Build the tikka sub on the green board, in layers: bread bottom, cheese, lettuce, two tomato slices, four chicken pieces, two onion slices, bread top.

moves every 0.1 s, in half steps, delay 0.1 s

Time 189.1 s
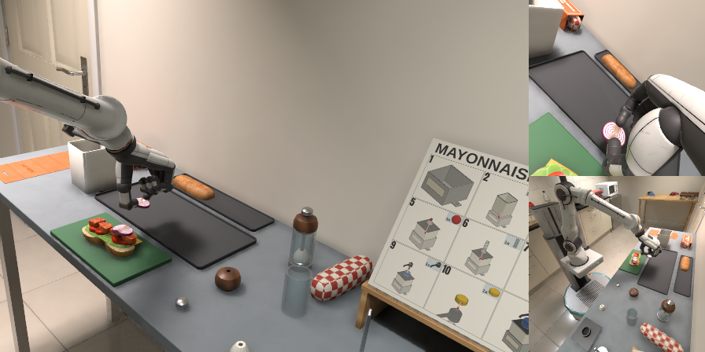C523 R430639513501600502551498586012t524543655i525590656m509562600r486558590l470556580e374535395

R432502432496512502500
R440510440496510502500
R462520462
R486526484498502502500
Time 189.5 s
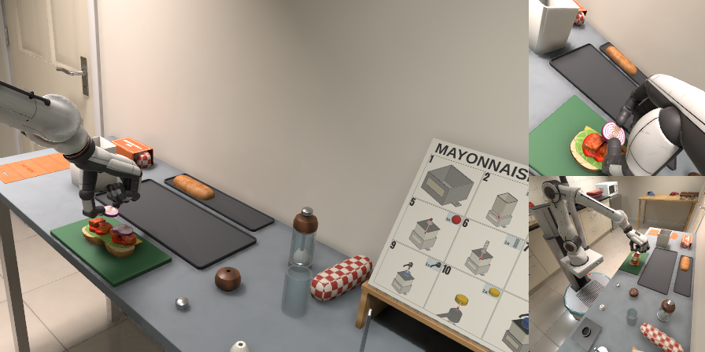C523 R415639498501600501558498581012t524543655i525590656m509562600r486558590l470556580e365533379

R498520498
hold
R500498498
hold
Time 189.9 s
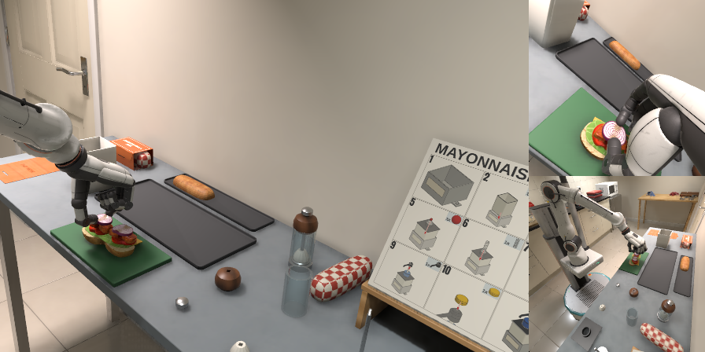C523 R413643497500600501559499581012t524543655i525590656m509562600r486558590l470556580e365533379

hold
R498500496t500499499i499501500m500500501r500499501l501500501
R496504494t500494500i499507500m500500503r500499502l500500502
R498504494t500490501i499510500m500500503r499500503l500500502
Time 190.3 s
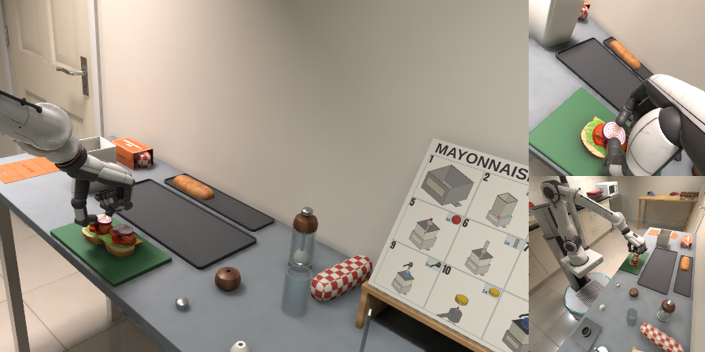C523 R413643496500600500559500581013t524542655i525590656m509562601r486558590l470556581e365533379

Rt499491501i499509500m500500503r499500503l500500502
Rt499496500m500500503r500500502l500500502
Rt500499499m500500502l501499502
Rt500500499
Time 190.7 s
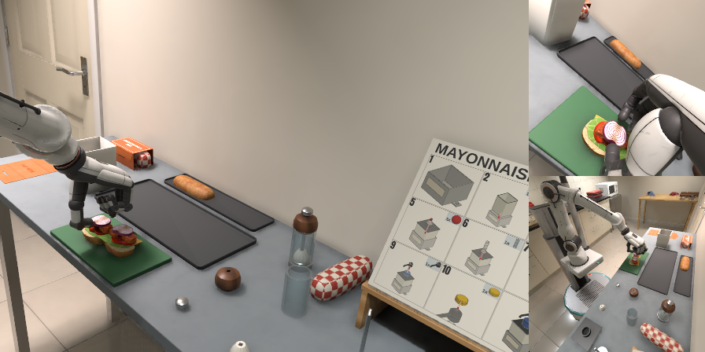C523 R412643496500600500559500581028t523532656i523601656m509562605r486557593l469556584e365533379

hold
hold
R500476498t499498502i499501502
R500454500t496494512i498507512
R502442508498498498500t498491518i499508520
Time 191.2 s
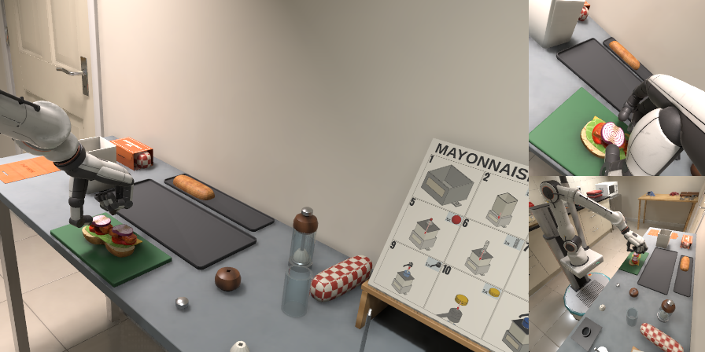C523 R412640496500600501559499581030t523531656i523602659m509562606r486557594l470555585e365533378

R510444520496498496500t502487517i500509515
R528458556494494490500t502490509i500506506
R543478590490488484500i500508502
R551490608486486480500
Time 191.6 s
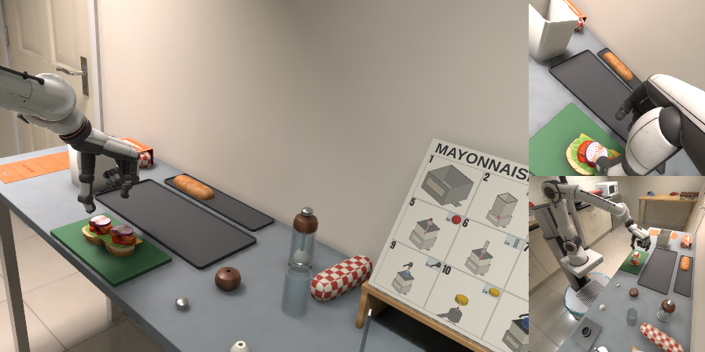C523 R417630504506600497556499583050t523516676i522614677m509562606r486557594l470555585e366533381

R553490610488486478500t500497500i500503501
R553494610490486478500t499498500
R553498608492486478500
R553502608492486478500
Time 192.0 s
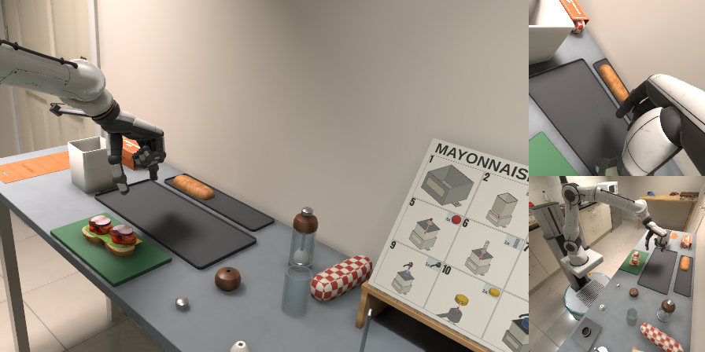C523 R429628528521597488547501588055t522514676i522619678m509562606r486557594l470555585e374538406

R553504608494486476500
R553510608494486476500
R551514606496484476500
R549518602496484476500
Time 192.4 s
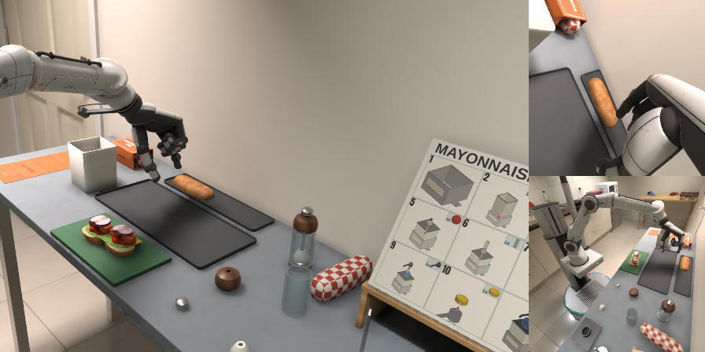C523 R442629552537591483538502593055t521514676i522619678m509562606r486557594l470555585e380551429

R547520598496486478500
R542520584498488480500
R538516570500490482500
R524508546502492488500
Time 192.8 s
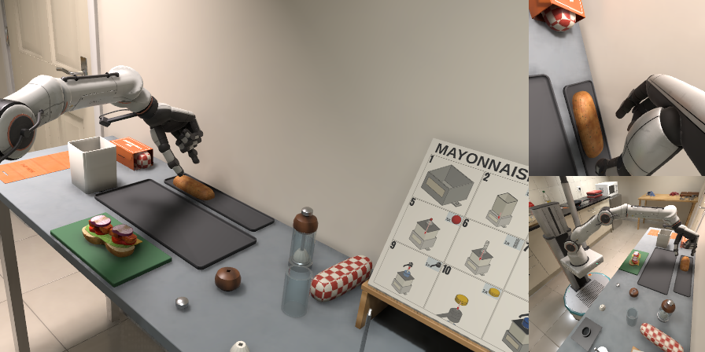C523 R453634572552584483529502596055t521514676i522619678m509562606r486557594l470555585e385572449

R510504518502496494500
hold
hold
R500522498504500498500
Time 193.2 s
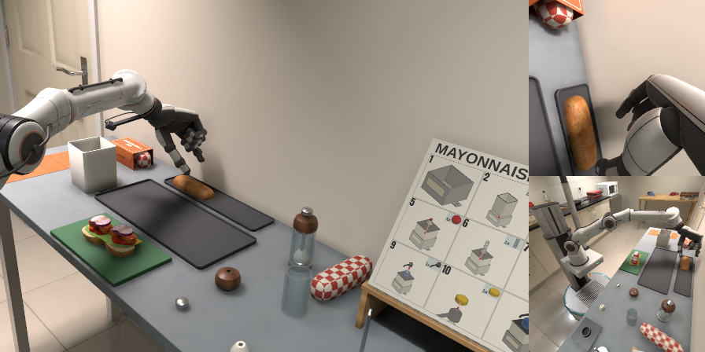C523 R455634576555582484527500596055t521514676i522619678m509562606r486557594l470555585e386581454

R500544498504500498500
R500554496
R500546498
R500536498502498500500
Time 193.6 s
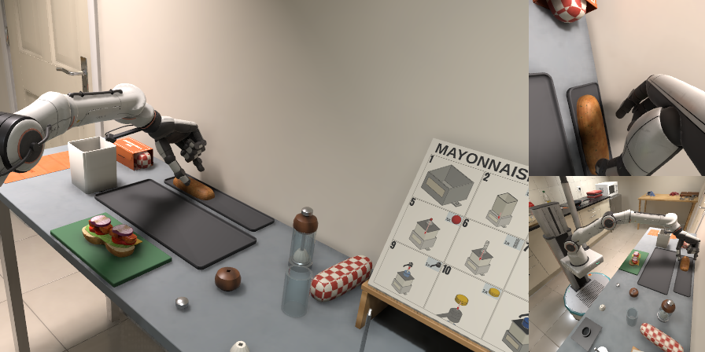C523 R455644576556582485527499596055t521514676i522619678m509562606r486557594l470555585e386580453

R498526496
R500510496
hold
R500498498
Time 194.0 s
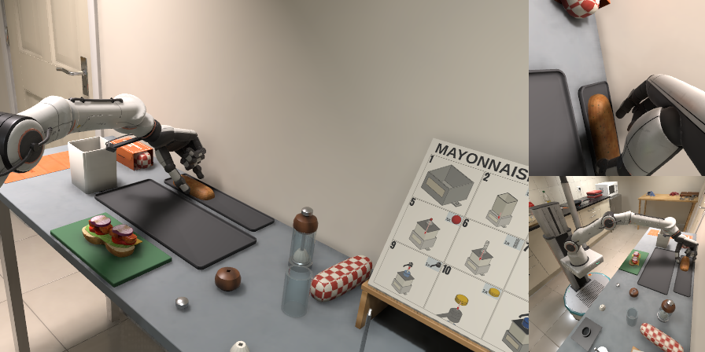C523 R455649577556582486526498596055t521514676i522619678m509562606r486557594l470555585e386580453

hold
Rt500503500i500498500
R500496498t500507499i500492497
Rt500511491i500489489
R502498498t501507497i500497500m500500499l500500499
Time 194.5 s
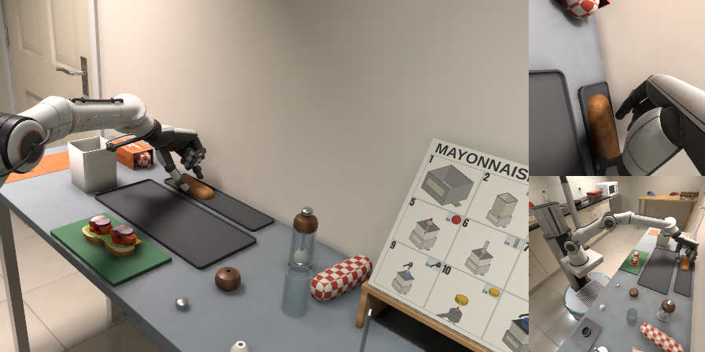C523 R455649577556582486526498596046t522519676i522612676m509562606r486557594l470555585e386581453

R504502498t500505502i500498504m500500496r500500497l500501497
R508506496t500495505i500498495m500500501r499500500l501500500
R508508494t500498498m500500502r500500501l500500501
R504506496t500501491m500500502
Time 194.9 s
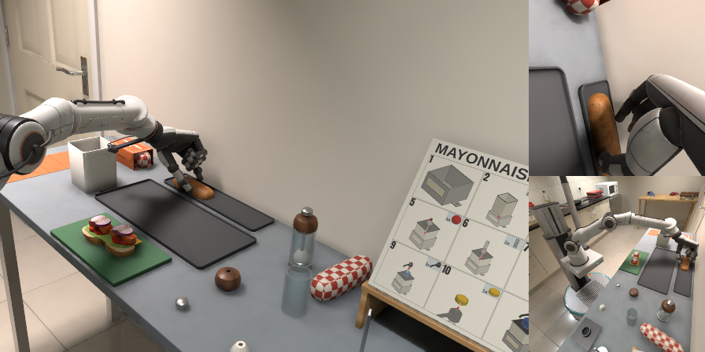C523 R456650577556582486526498596040t521523676i522606671m509562605r486557593l470556584e386581454

Rt501503497i500500502
Rt500506498i500494498m500500497r500500497l501500498
Rt497501497i500500499m500500499r499500500l501500500
Rt498499496m500500501r500500501
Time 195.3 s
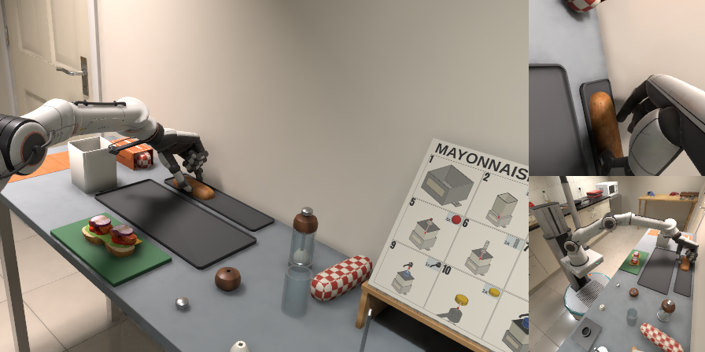C523 R457651576556582486526498596034t522528670i522603667m509562604r486557592l470556583e387582454

Rt500497497
Rt501499499
R502502496t502505491i501495491
R506512496t502505491
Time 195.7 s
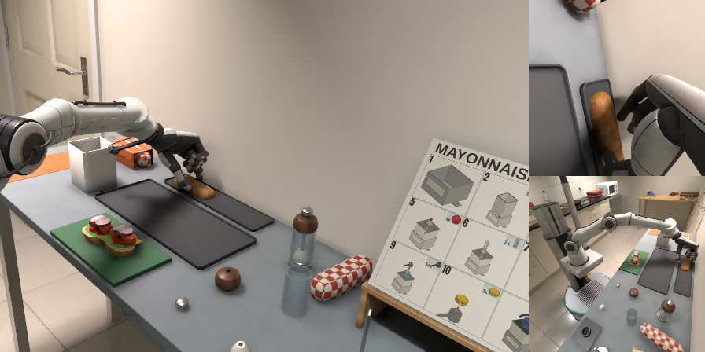C523 R457651576556582486526498596037t521526666i522607667m509562606r486557594l470556584e387581454

R508518496t502504491i501496492
R508518496t501503496i501497497
R506514496t501502499i500501500
R504510496t500501502i500498499m500500499r500500499l500500499
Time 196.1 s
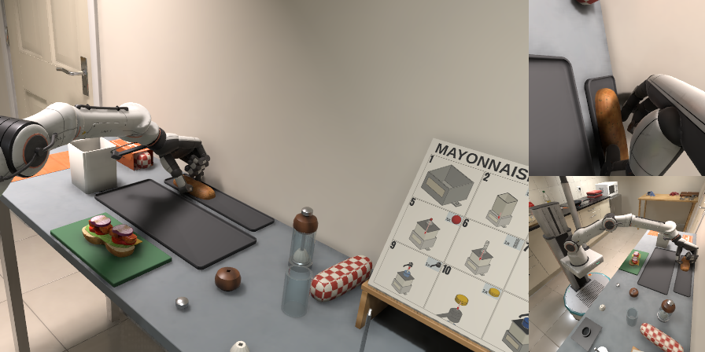C523 R458655576556582486526498596028t522532655i523600657m509562606r486557594l470556584e387583454

Rt501504500i501494498m500500495r500500496l500500497
R500504496t501506499i501492497l501500496
Rt502506497m500500495r500500496l501501496
Rt502506498i501495499m500500496r500500496l501501496
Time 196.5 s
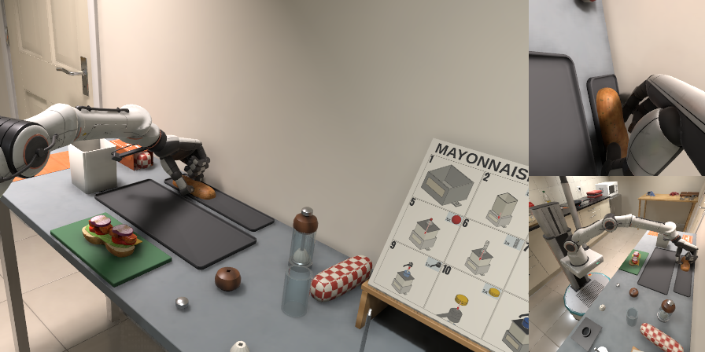C523 R459656576556582486526498596022t522536655i524595655m509562601r486557590l470556581e388583454

Rt502503499i500498500m500500496r500500496l501501497
Rt502501500i500499501m500500496r500501496l500501497
Rt501500501m500500496l500501497
Rm500501498r499502498l500501499
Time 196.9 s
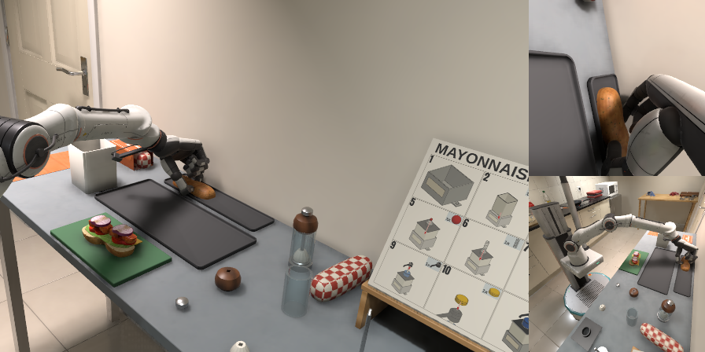C523 R459656576556582486526498596019t523538653i524594655m509562595r486558585l470557577e388583454

R500498498t501501500m500500501r499501501l500500501
R500496498t501502500m500500503l500499502
R500492498r500500502
R500488498l501499501
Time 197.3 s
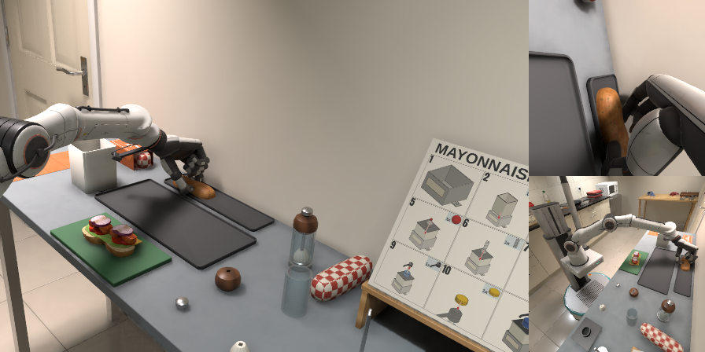C523 R459656576556582486526498596019t523538654i524594655m509562596r486558585l469557577e388583454

R500482498m500500501l501500501
R500476496i500498500r500500501
R500470496
R496464492
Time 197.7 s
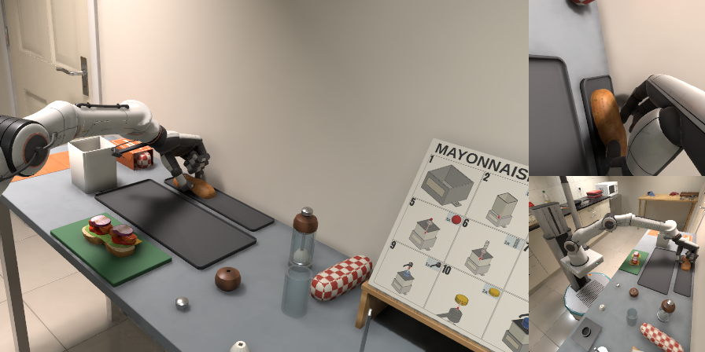C523 R459652576556582487526498596019t523538654i524594656m509562597r486558587l470557578e388582454

R492460484
R490456476
R490454474
R490458476
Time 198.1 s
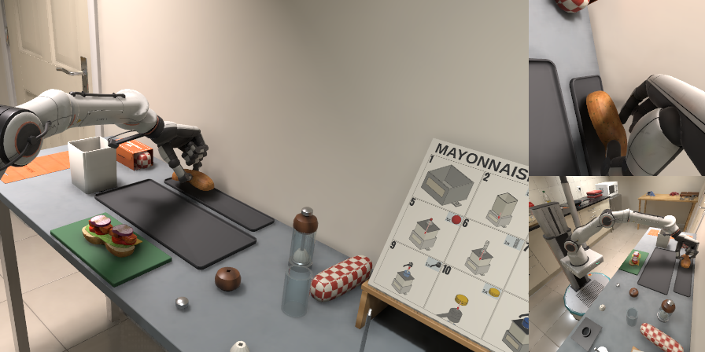C523 R457644573556582487526498597018t523538654i524593656m509562597r486558587l470557578e387576450

R490464480t501502500
R494472484
hold
Ri500498500
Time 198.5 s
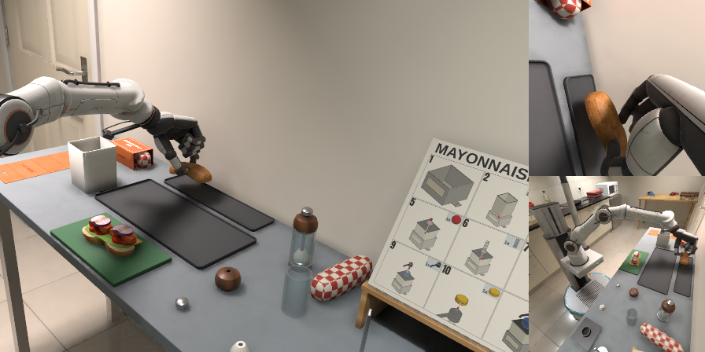C523 R456637569556582487526498597018t524539655i524593656m509562597r486558587l470557578e385569446

hold
hold
hold
Rt500502499
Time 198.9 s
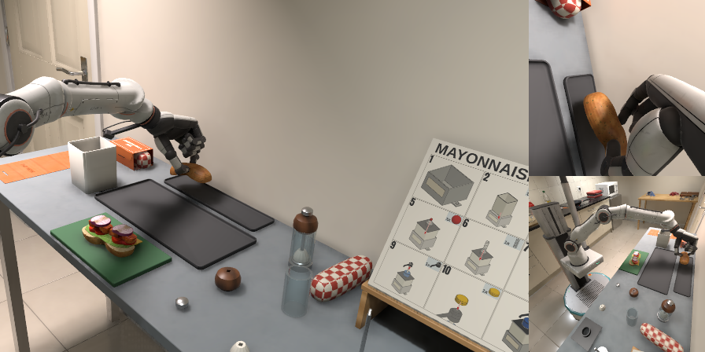C523 R456637569556582487526498596017t524539655i524592656m509562597r486558587l470557578e385569446

R496496492
R486488468
R474480440i500498500
R464472416500498500500
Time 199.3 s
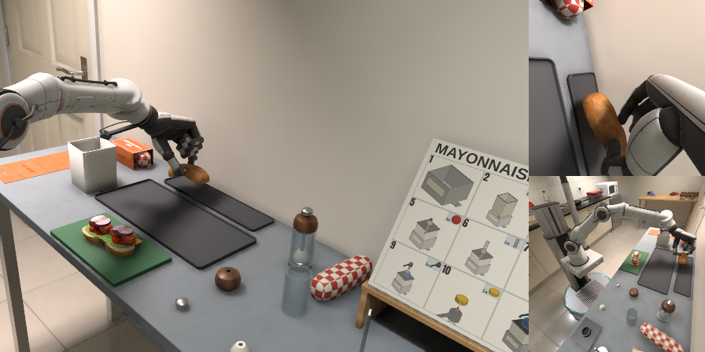C523 R454636565556582487526498596016t524540654i524592656m509562597r486558587l470557578e384566444

R459472402
R457474394498498500500t500502500
R457478392i500498499
R457484392498500502500
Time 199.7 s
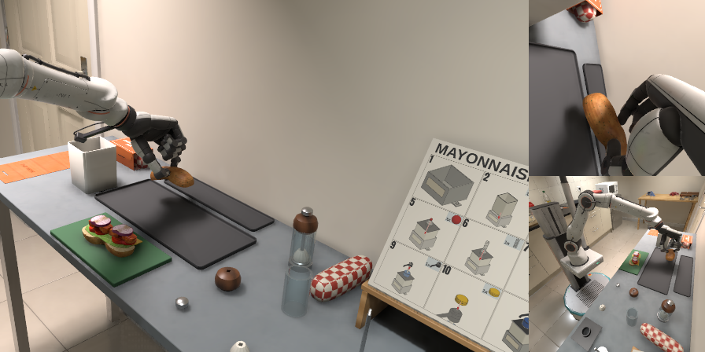C523 R444631544557581489524497597015t524540654i524591657m509562597r486558587l470557578e378548425

R457486392
R455490390
R455492392496500502500
R455498392
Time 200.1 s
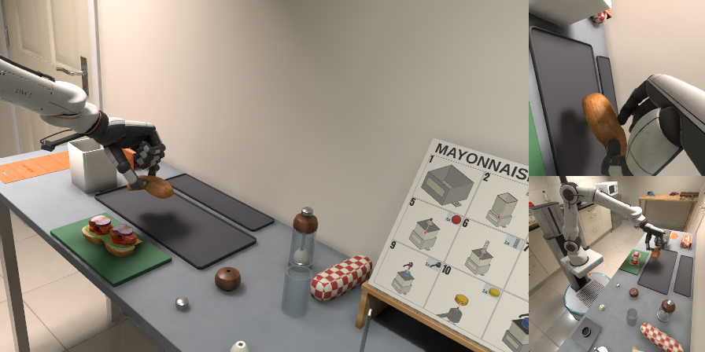C523 R434628521557582490523496597015t524541655i525591656m509562597r486558587l470557578e371537403

R455502390
R457508396498502502500
R461514404
R476532436
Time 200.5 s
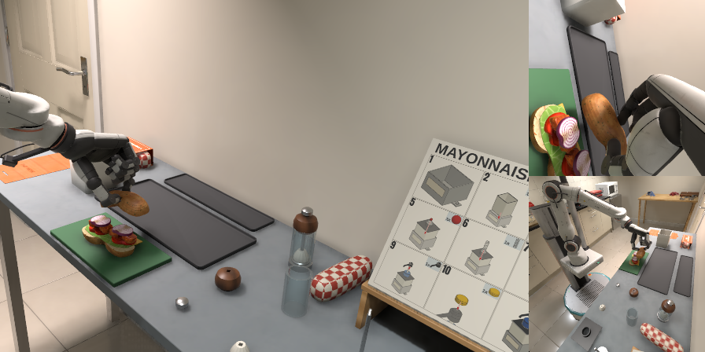C523 R424630498557582491522496598015t524541654i525591656m509562597r486558587l470557578e366533381

R490544470
R498542492
R500528498
R500518498
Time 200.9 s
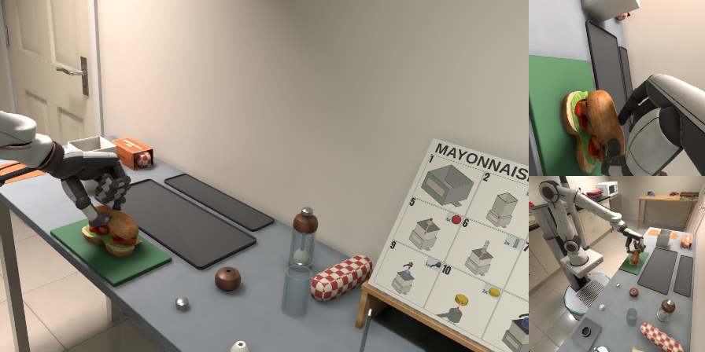C523 R421638492556582489523498597015t524541654i525591656m509562597r486558587l470557578e365533376

R500516498
R500510498
hold
hold
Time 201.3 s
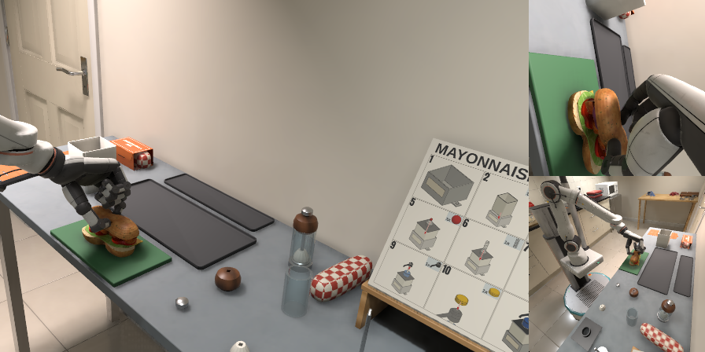C523 R421641492556582488523498597014t524541654i525591656m509562597r486558587l470557578e365533378

Rt501501503i500500503m500500501r500500501l500500501
R498498498t500494512i498508512m500500504r500500503l500500502
R492490500t500485518i498514517m500500507l500500502
R488484500t498481517i498515515m500500506r500500503l500500502
R488480500t499485510r500500503l500500502
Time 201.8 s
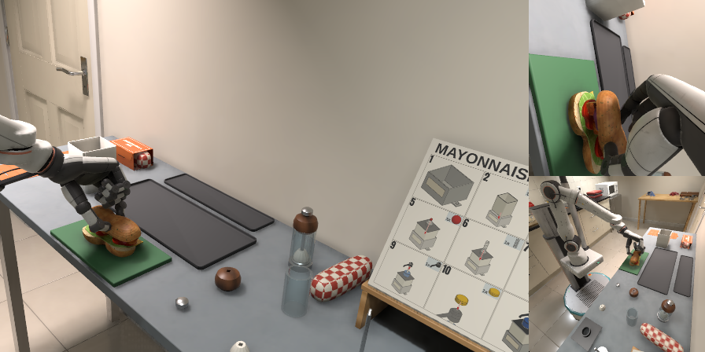C523 R420640492556582489523498597026t524534667i522600669m509562602r486558589l469557580e365533378

R490480500t498494503i499508504l500500502
R492482502t499500500r500499502l501500502
R494482500t500499500i500503501
R498474498t499499500r500499501l501499501
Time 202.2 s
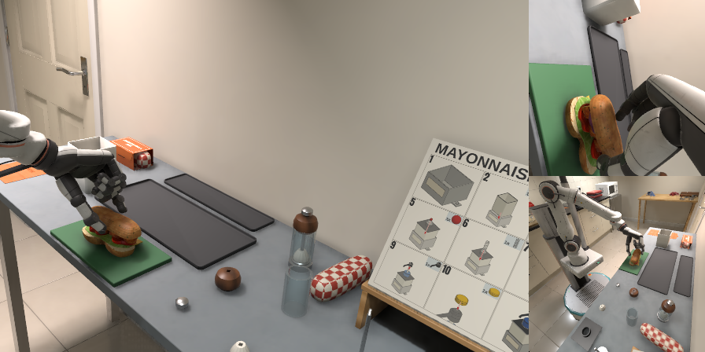C523 R418636492556582489523498597046t522521677i521613678m509562605r486558593l469557583e365533376

R500462498t499499500
R496450502l500499501
R488440508
R476436514
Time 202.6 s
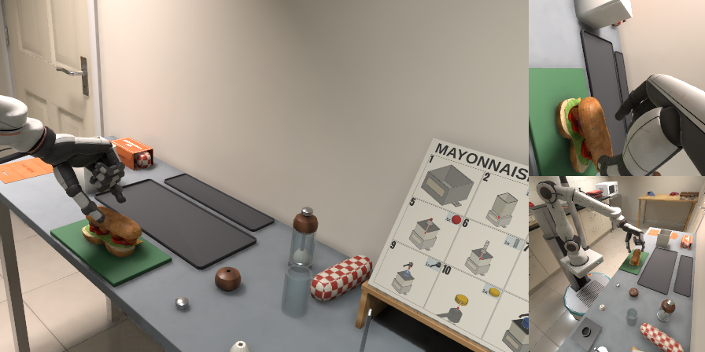C523 R417628493556582489523498597047t521520677i521614678m509562605r486557594l470556584e364533372

R468434520
R464432522
R464436522
R468442520
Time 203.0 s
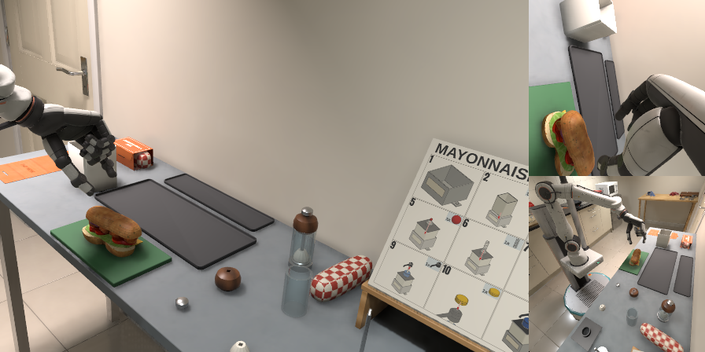C523 R411614497556582489523498597047t521519677i521614678m509562605r486557594l470555585e364533371

R476452516
R486472508
hold
hold
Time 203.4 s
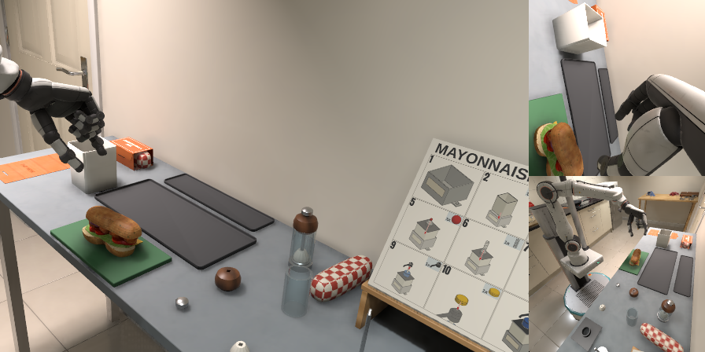C523 R405604501556582489523498597047t521519677i521614678m509562605r486557594l470555585e365533373

hold
hold
hold
R502498498
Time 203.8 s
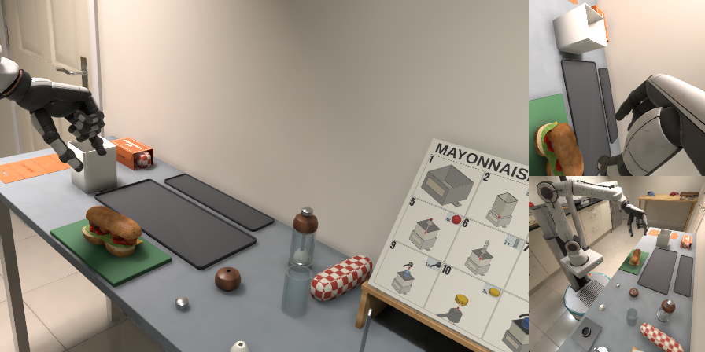C523 R405604501556582489523498597047t521519677i521614678m509562605r486557594l470555585e365533373

hold
hold
R502500498
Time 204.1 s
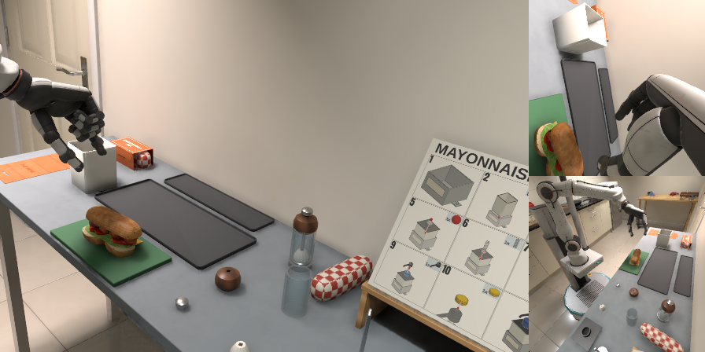C523 R405604501556582489523498597047t521519677i521614678m509562605r486557594l470555585e365533373

hold
hold
hold
hold
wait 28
done
